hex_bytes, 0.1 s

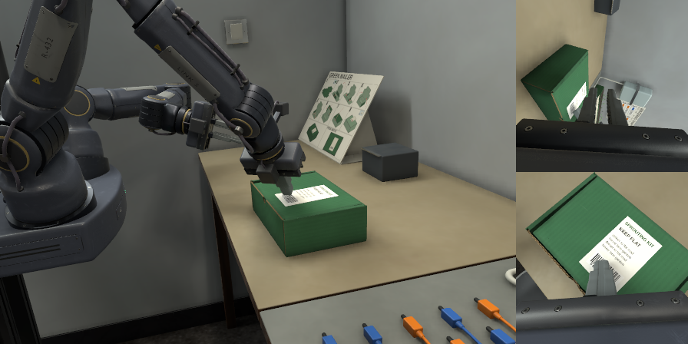R 38 277 782, 27 81 52, 90 -2 -43, 0. L -61 195 959, 94 29 -19, 31 -95 8, 14. Base. Camera 1173, -2 29 96, 100 8 0

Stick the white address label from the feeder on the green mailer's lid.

7F1802814800800800FFF800800800800800800DEB800800800
